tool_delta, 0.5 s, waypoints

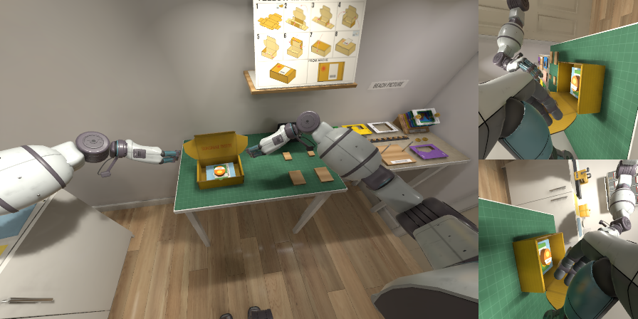R 86 539 538, -42 74 53, -80 -4 -59, 53, tips 21 21 153, 30 95 154, 6 94 154. L -319 523 492, 21 65 73, -97 3 25, 54, tips 21 -21 153, 30 -95 155, 6 -95 155. Base. Head -9 49. Camera 686, 0 75 66, 100 0 0

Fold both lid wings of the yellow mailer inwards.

R446488539465479485501t500500500i500500500 L471474550539493515499t500500500i500499500m500501500 E500500
